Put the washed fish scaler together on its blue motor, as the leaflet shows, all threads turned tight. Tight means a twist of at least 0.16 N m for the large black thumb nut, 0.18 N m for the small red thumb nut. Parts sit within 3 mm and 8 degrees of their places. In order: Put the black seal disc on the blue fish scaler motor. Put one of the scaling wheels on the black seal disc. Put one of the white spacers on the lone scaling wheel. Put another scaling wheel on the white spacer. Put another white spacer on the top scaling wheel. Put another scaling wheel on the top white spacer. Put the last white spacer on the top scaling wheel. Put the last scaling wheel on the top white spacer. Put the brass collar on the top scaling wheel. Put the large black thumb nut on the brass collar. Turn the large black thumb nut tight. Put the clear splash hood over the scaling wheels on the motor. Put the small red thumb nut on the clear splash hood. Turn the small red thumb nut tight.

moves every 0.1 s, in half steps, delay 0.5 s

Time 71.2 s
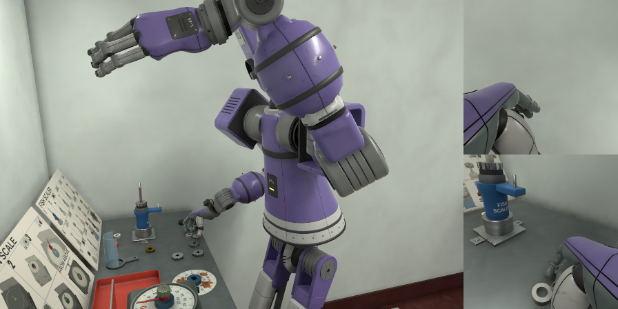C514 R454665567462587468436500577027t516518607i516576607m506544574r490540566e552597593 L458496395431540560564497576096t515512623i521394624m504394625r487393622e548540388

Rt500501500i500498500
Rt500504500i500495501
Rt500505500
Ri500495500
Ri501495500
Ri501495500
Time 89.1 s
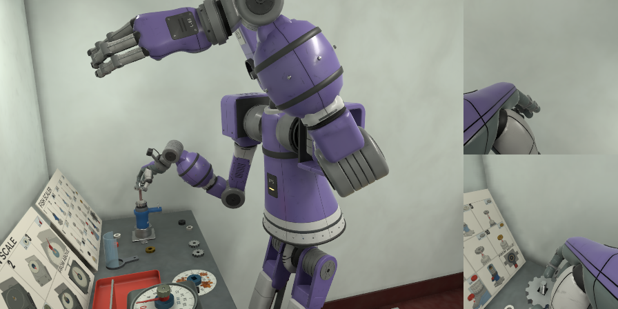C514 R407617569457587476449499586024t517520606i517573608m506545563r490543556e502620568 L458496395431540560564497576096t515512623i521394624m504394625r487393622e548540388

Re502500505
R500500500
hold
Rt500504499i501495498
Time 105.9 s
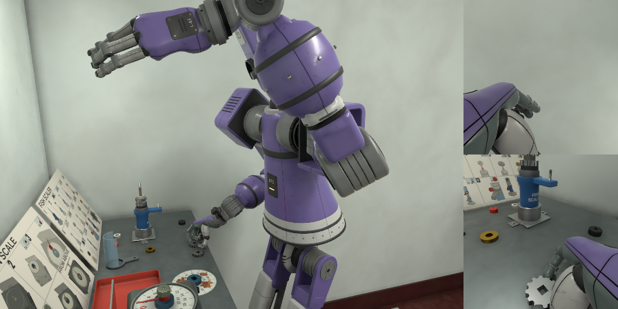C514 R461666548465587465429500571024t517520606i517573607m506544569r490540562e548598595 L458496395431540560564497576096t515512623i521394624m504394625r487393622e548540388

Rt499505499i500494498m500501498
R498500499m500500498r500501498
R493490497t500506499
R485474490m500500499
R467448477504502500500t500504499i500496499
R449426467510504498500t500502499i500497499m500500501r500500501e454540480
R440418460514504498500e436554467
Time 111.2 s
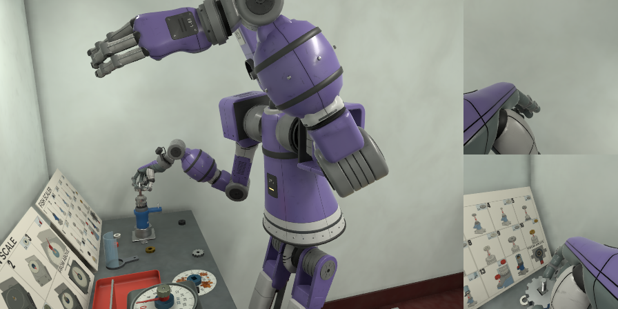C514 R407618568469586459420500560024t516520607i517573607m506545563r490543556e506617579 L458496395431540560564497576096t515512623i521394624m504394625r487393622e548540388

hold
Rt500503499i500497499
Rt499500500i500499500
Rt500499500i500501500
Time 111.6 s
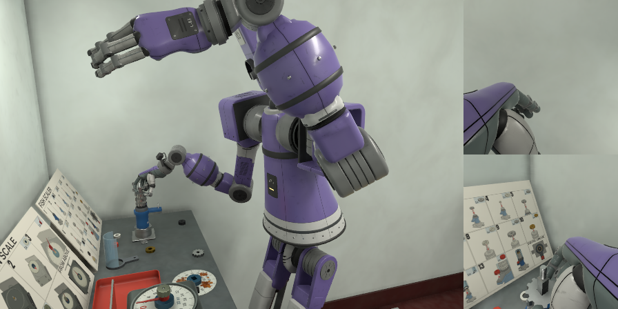C514 R407622568469585458420501560024t516520607i517573607m506545563r490543556e508617578 L458496395431540560564497576096t515512623i521394624m504394625r487393622e548540388

R500496500t500498500i500501500
R501486503t499498500i500502500
R501470503t498497500i500503499
R497438501505506507500t499496501i499505501m500499504r500499504
R491412496512514517500t500497501m500500506r500498506
R475416483516518521500m500500506r500498507
R456436472518520522500m500500506r500499505e445496480
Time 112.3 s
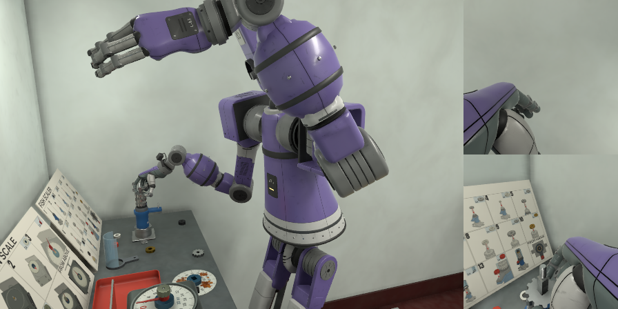C514 R407621568469585458420501560027t516518607i516575608m506545563r490543556e508617579 L458496395431540560564497576096t515512623i521394624m504394625r487393622e548540388

R436472467521524521500m500499505r500500504e449500467
R424506463522526519500r500500502e455504451
R423538467521528512500e462506441
R424556474519530507500e460504436
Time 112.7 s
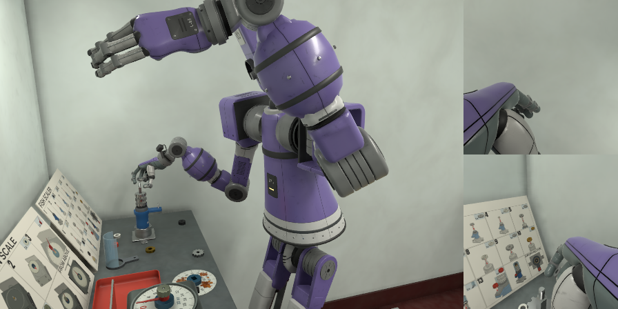C514 R406607568459584465425491565033t515514608i516580609m506544568r490541561e500617578 L458496395431540560564497576096t515512623i521394624m504394625r487393622e548540388

R431568482514532498500e456498434
R440576491507534490500e452492434
R452574499499534484500e448484442
R462574504493532481500
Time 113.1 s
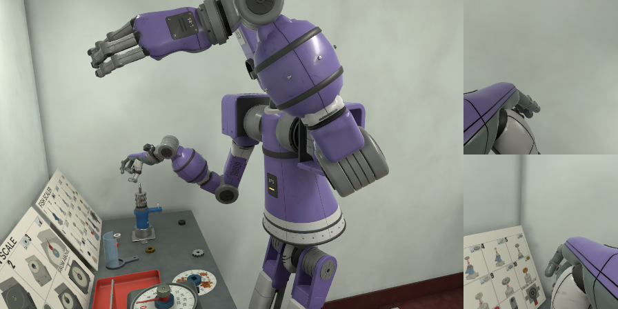C514 R391603562443581486440471574032t515514608i516580609m506543574r490540565e490617569 L458496395431540560564497576096t515512623i521394624m504394625r487393622e548540388

R474568507490530480500
R481564511485530480500
R490564511484530479500
R498562513483528481500
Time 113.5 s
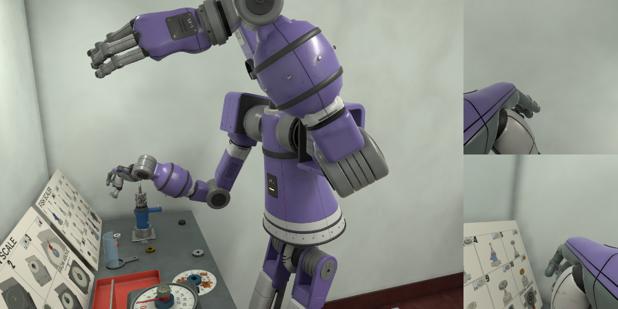C514 R377617560445583507458466584032t515514608i516580609m506543574r490540566e480615556 L458496395431540560564497576096t515512623i521394624m504394625r487393622e548540388

R507562512482526482500
R514566513482528482500
R524572514481526484500
R532572516484522488500
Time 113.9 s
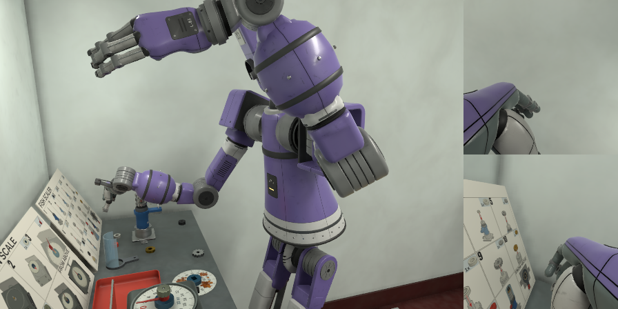C514 R372631562460591510475479594032t515514608i516580609m506543574r490540566e470610547 L458496395431540560564497576096t515512623i521394624m504394625r487393622e548540388

R532564516490512493500
R524548514
R514524509
R505508503
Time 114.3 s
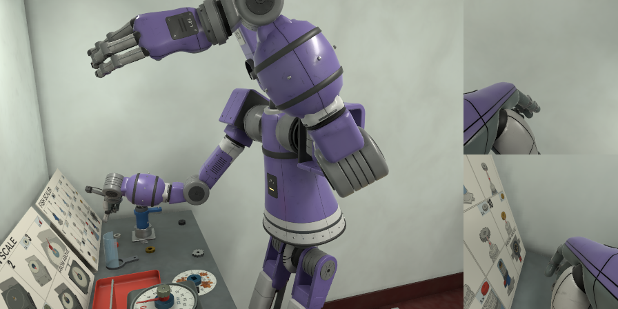C514 R375646565475597504493494600032t515514608i516580609m506543574r490540566e465606544 L458496395431540560564497576096t515512623i521394624m504394625r487393622e548540388

hold
hold
R498518499t501503499i501497499
R498534499t500503500
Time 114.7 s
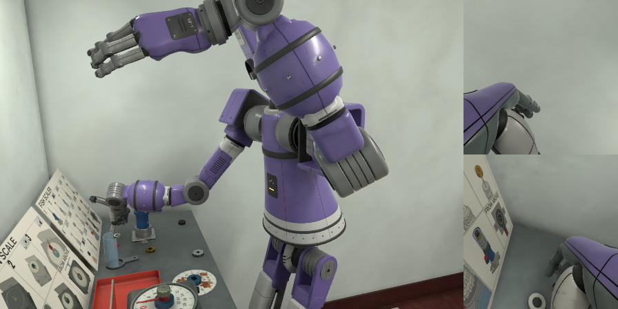C514 R381658568479598500500500600032t515514608i516580609m506543574r490540566e467608545 L458496395431540560564497576096t515512623i521394624m504394625r487393622e548540388

R500534500t500502499i500498499
R500526500t500502499i500498499
R500518500t501500499i499500500
R500510500i500501500
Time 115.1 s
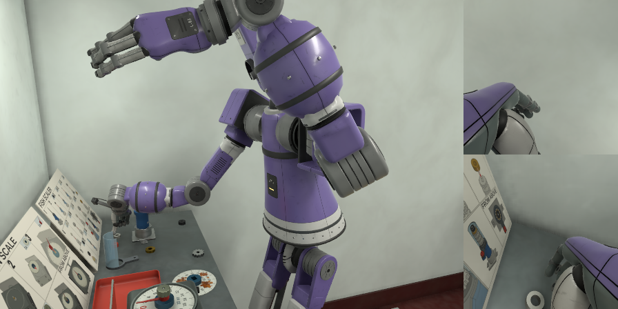C514 R381660568479598500500500600032t515515608i516579608m506543574r490540566e467608545 L458496395431540560564497576096t515512623i521394624m504394625r487393622e548540388

Ri500501500
Rt500499500
hold
hold
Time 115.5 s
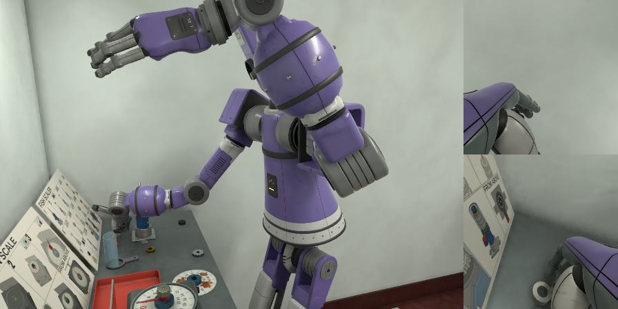C514 R381666567479598500500500600027t516518607i516576607m506543574r490540566e466607545 L458496395431540560564497576096t515512623i521394624m504394625r487393622e548540388

Rt501505500i501495500
hold
Ri500495500
Ri500495500
Rt500502500i500495500
Ri501495500
Rt500503500i501495500
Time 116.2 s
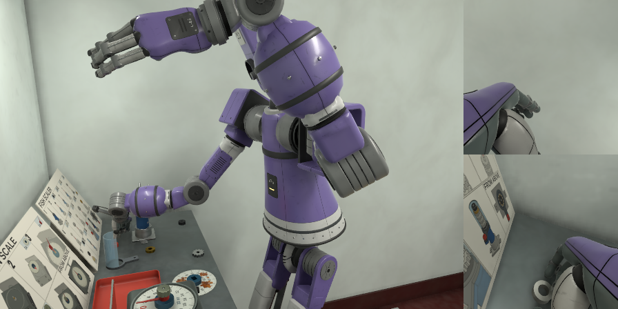C514 R381666567479598499500500600025t517519606i517575607m506543574r490540566e466607545 L458496395431540560564497576096t515512623i521394624m504394625r487393622e548540388

Rt500504500i501495500
Rt500504500i500495500
R499502502t500499500i499500500
Rt500501500i500498499
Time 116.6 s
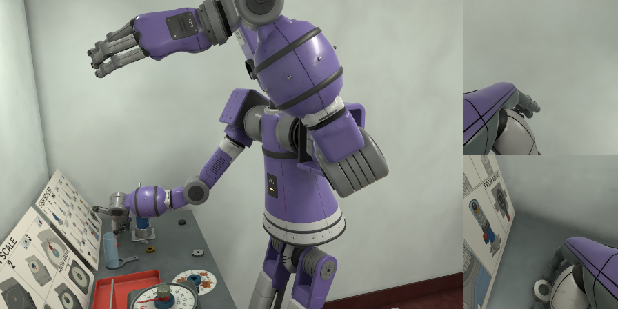C514 R381666567479598500500500600018t517523606i517568607m506543574r490540566e466607545 L458496395431540560564497576096t515512623i521394624m504394625r487393622e548540388

Rt500504499i501496498m500500497r500500497
Rt500506499i501495498
Rm500500497r500500497
Rt500505498i501493497m500500497r500500497
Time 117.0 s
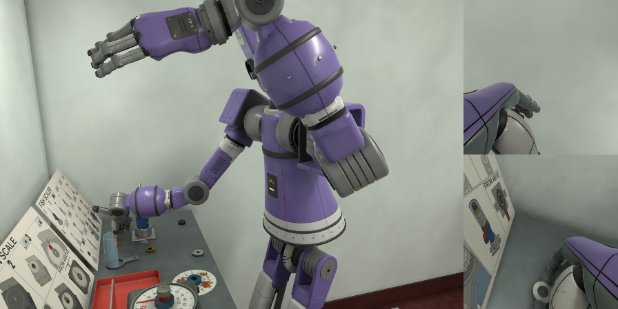C514 R381666568479598500500500600014t517524606i518564608m506543574r490540566e466607545 L458496395431540560564497576096t515512623i521394624m504394625r487393622e548540388

Rt500505498m500500497
Rm500500497r500500497
hold
Rm500500497r500501497
R497496496
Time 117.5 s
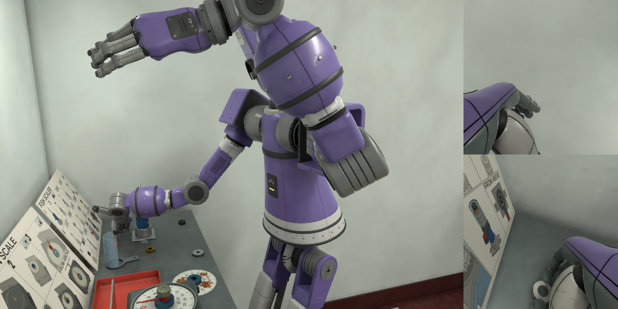C514 R381666567479598500500500600012t517527606i518564608m506543570r490540562e466607545 L458496395431540560564497576096t515512623i521394624m504394625r487393622e548540388

R492484489
R482458482500496504500t500503498i501493497m500501498r500501499
R469426476499492515500t500501499i501495499e504502500
R467410477498486523500i501496499m500501500r500501500e514510518
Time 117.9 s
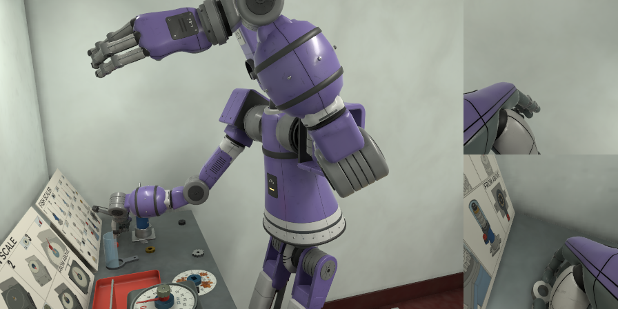C514 R381666567479598500500500600012t517527606i518565608m506543567r490541559e466607545 L458496395431540560564497576096t515512623i521394624m504394625r487393622e548540388

R471406486495482529500i501495498m500500502r500500502e522516528
R478402494495476529500i501494498
R487400498493472528500t500503498i501494497m500500501r500500501
R500404500492470521500i501493497m500501499r500500499
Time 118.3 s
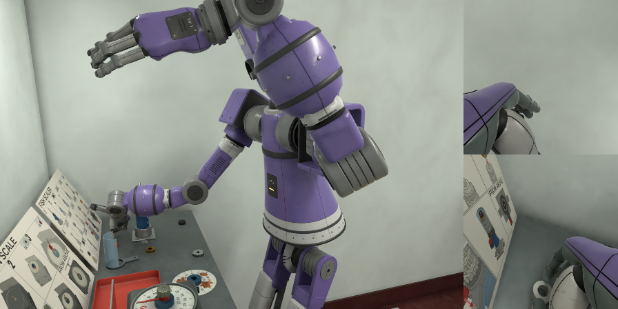C514 R378660565476597499498500600012t517527607i518565608m506544564r490542557e466607545 L458496395431540560564497576096t515512623i521394624m504394625r487393622e548540388

R510402503493466514500t500504498m500501498r500501498
R518406504497462505500i501492497
R524412505502462496500t500504498e495494547
R528424507506464492500m500500499e488486548
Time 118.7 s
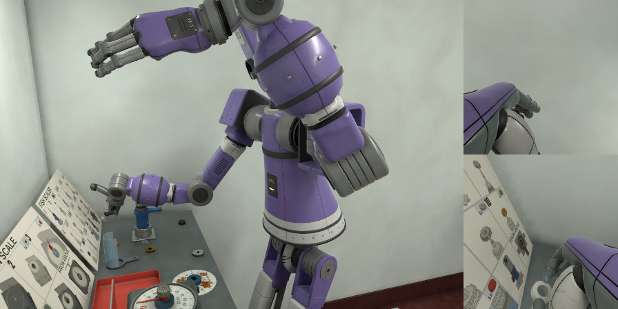C514 R372639562458590491483502599012t517527607i518564608m506544565r490542558e471610550 L458496395431540560565497576096t515512623i521394624m504394625r487393622e548540388

R531430510508464488500e483482545
R536442513511466486500
R545454517515468483500
R554468522515468483500
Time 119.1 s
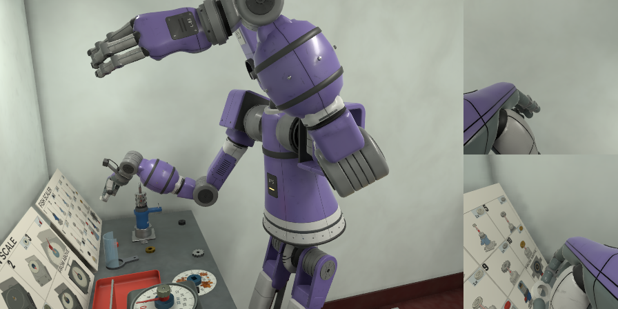C514 R375618562455586477458503591012t517527607i518564608m506545564r490543556e473611558 L458496395431540560565497576096t515512623i521394624m504394625r487393622e548540388

R563490522515468483500
R574510518516472485500
R583526516515476487500
R574530512510484489500
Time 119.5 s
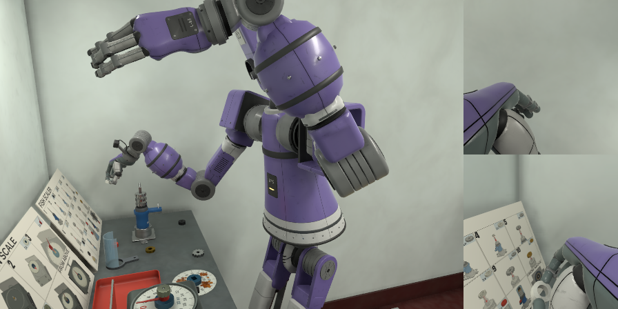C514 R383604564469591474437501577012t517527607i518564608m506545563r490543556e471608568 L458496395431540560565497576096t515512623i521394624m504394625r487393622e548540388

R555524506
R528514502
R511508501t499503498i501493497r500500499
R502502501500500500500t499501499i501495498
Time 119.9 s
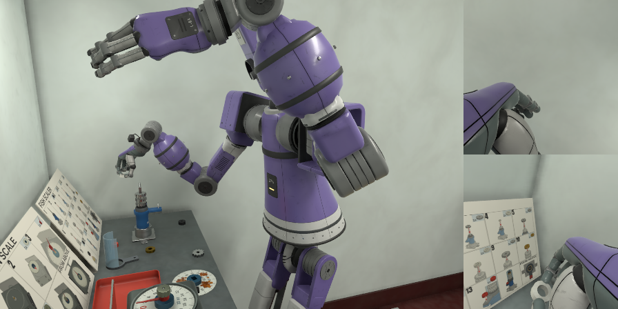C514 R397603568484597480421499562012t517527607i518564608m506545563r490543556e479610576 L458496395431540560565497576096t515512623i521394624m504394625r487393622e548540388

Ri501496498m500499502r500499501
R500500500m500499503r500499503
R500502500501500498500t500501499
R500506500505500498500m500500502
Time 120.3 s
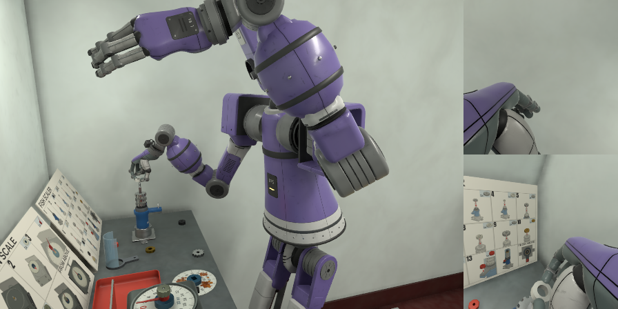C514 R408607569488598482418500558012t517527607i517564608m506545563r490543556e486612577 L458496395431540560565497576096t515512623i521394624m504394625r487393622e548540388

R500508500505500498500
R500510500
R500510500
R500512500
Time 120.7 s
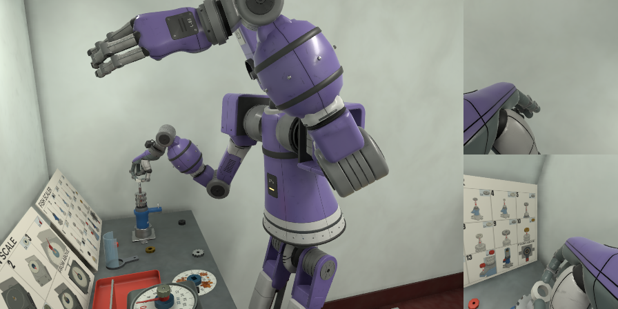C514 R408607569488598483418501557012t517527607i518564608m506544565r490542558e486612578 L458496395431540560564497576096t515512623i521394624m504394625r487393622e548540388

R500512500
R500512500
R500512500
R500512500
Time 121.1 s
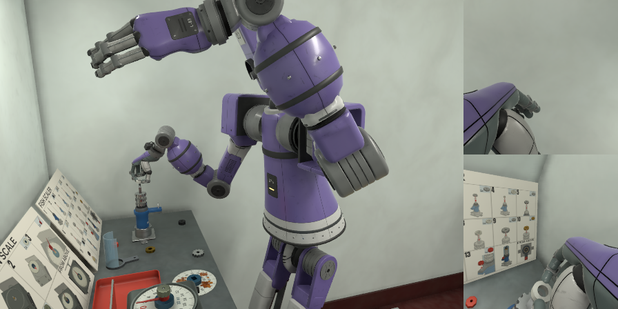C514 R408609569489598485418500557012t517527607i518564608m506544566r490542559e487613578 L458496395431540560564497576096t515512623i521394624m504394625r487393622e548540388

R500510500
R500510500
R500510500
hold
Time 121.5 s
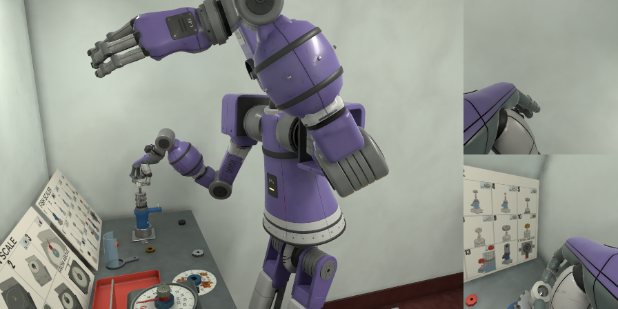C514 R408612569489598485418500557012t517527607i518564608m506544566r490542559e488614577 L458496395431540560564497576096t515512623i521394624m504394625r487393622e548540388

hold
hold
R500516500e509500504
R500528500
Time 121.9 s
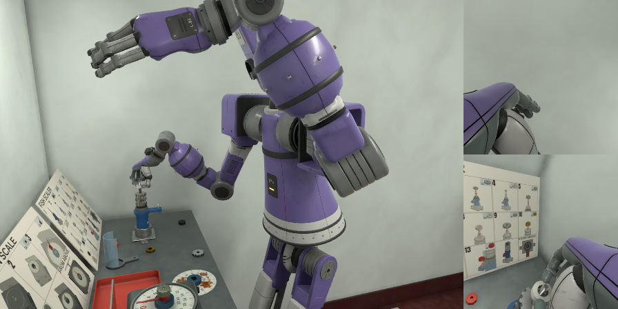C514 R408614569489598485418500557012t517527607i518564608m506544566r490542559e490614577 L458496395431540560564497576096t515512623i521394624m504394625r487393622e548540388

R500526500498500499500
R500516500
R500508500
hold
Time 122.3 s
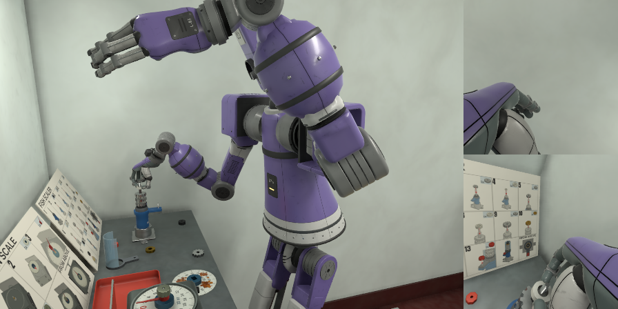C514 R408615569489598485418500557012t517527607i518564608m506544566r490542559e491614578 L458496395431540560564497576096t515512623i521394624m504394625r487393622e548540388

hold
Ri500497499
Rt500501500i500499500
Rt500499500i500501500
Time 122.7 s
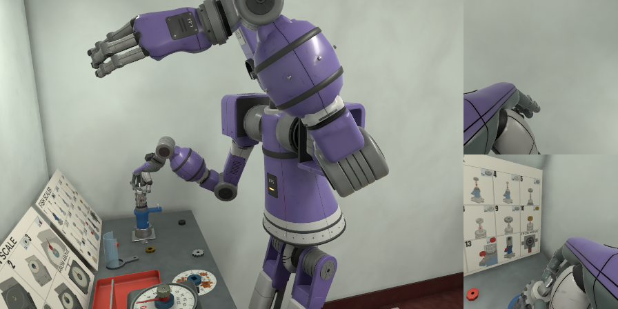C514 R408619569490598484418501557012t517527607i518564608m506544566r490542559e493615577 L458496395431540560564497576096t515512623i521394624m504394625r487393622e548540388

R500498500t500498500i500501500
R500488500t500497500i500502499
R500470500t500497500i500502500
R499440493500496504500t499495500i499506500m500500501r500500501
R499418479499494511500t499491501i499511500m500499504r500499504
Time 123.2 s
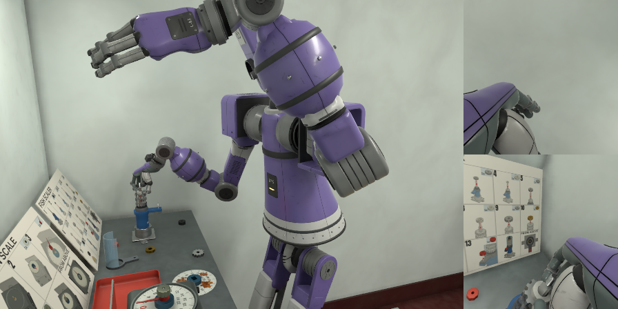C514 R408619569490598484418501557013t517527607i518565608m506544566r490542559e493615577 L458496395431540560564497576096t515512623i521394624m504394625r487393622e548540388

R494426453498490517500t499492502i498511501m500499505r500499505
R492454425497486521500m500500505r500499505
R499496411496486522500m500500504r500499503
R510530410493486523500r500499502e558530472
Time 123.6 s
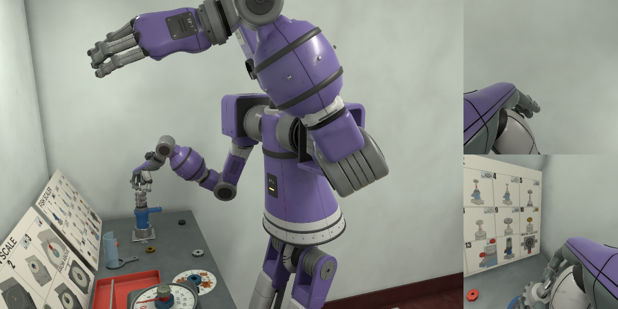C514 R408613569489598484418500557019t516523607i517569608m506544567r490542559e490614578 L458496395431540560564497576096t515512623i521394624m504394625r487393622e548540388

R526556424492484521500e595532484
R540570435492484521500r500500501e619528489
R553572450489486517500e630516503
R563578462489488513500e627496532
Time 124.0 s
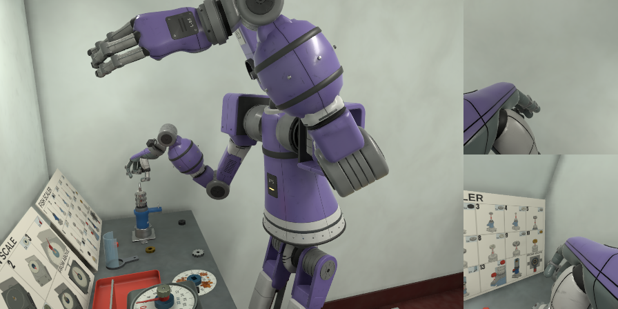C514 R406602557478596481414490550032t516515608i516579609m506543572r490541564e487614573 L458496395431540560564497576096t515512623i521394624m504394625r487393622e548540388

R569570473490488506500e613480546
R574572480488488501500e598468554
R578570486487490494500e590464548
R580566490489490490500e583462536
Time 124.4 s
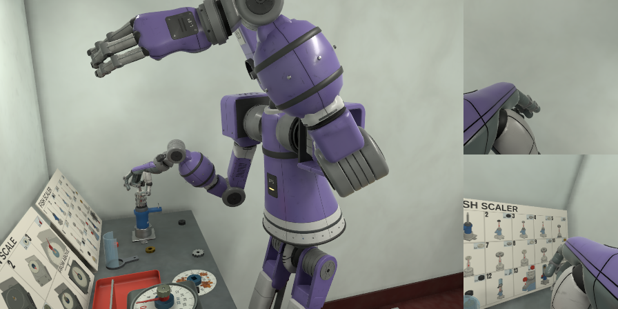C514 R412614541466590474411479542032t515515609i516579609m506543574r490540566e510620571 L458496395431540560565497576096t515512623i521394624m504394625r487393622e548540388

R581560493491490487500e571458537
R584562496492490485500e559452544
R583558498493490483500e551454538
R584558496493492483500e552458521
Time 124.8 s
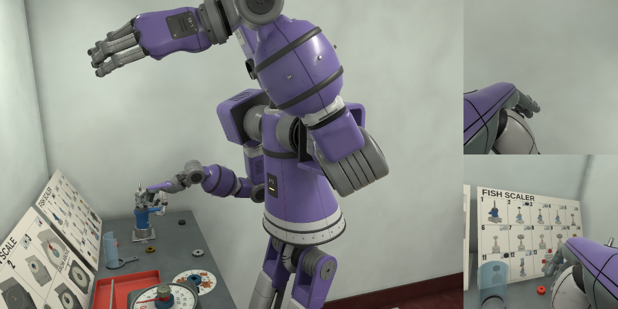C514 R429631535467587463408480535032t515515609i516579609m506543574r490540566e531614581 L458496395431540560565497576096t515512623i521394624m504394625r487393622e548540388

R583558494495494487500e550458520
R580556490496496489500e541462516
R565550489e528474507
R541534489e518486500
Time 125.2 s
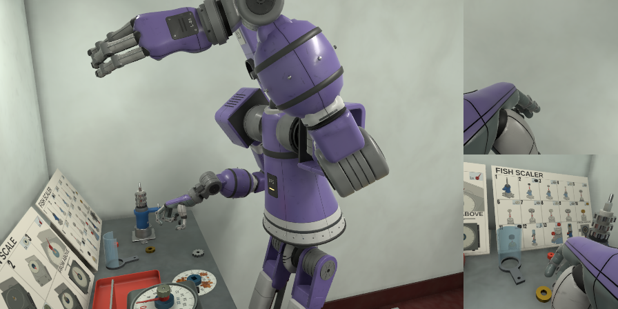C514 R445642534477587456405490530032t515515609i516579609m506543574r490540566e545605589 L458496395431540560565497576096t515512623i521394624m504394625r487393622e548540388

R519516493500498500500
hold
hold
R500500500
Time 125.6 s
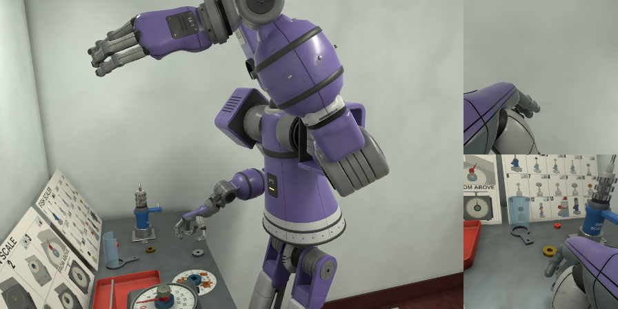C514 R463655532487587453404500527032t515515609i516579609m506543574r490540566e554597591 L458496395431540560564497576096t515512623i521394624m504394625r487393622e548540388

R500502500
R500516500
R500530500e493508497
R498532499e488508503
